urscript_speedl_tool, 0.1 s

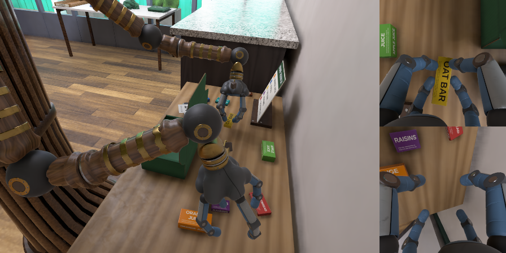R 137 527 318, 36 92 -17, 41 -33 -85, 102, tips 0 -61 179, 61 0 178, 0 61 178, -61 0 178. L 209 586 840, -9 85 -51, -86 -32 -39, 45, tips 0 31 175, 27 0 175, 3 -34 177, -32 4 176. Base. Camera 1465, 2 60 80, 100 -3 0

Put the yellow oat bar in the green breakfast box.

speedl(in_tool([0.030, -0.007, 0.021, -0.10, -0.14, -0.72]), a=5) # right
rq_move(126) # right
set_thumb([0.000, 0.029, -0.003]) # right
set_index([-0.033, 0.000, -0.008]) # right
set_middle([0.000, -0.033, -0.008]) # right
set_ring([0.033, 0.000, -0.008]) # right
speedl(in_tool([-0.063, 0.023, -0.063, 0.12, 0.02, 0.70]), a=5) # left
rq_move(214) # left
set_thumb([0.000, 0.000, 0.000]) # left
set_index([0.000, 0.000, 0.000]) # left
set_middle([0.000, 0.000, 0.000]) # left
set_ring([0.000, 0.000, 0.000]) # left
set_base([0.000, 0.000, 0.00])
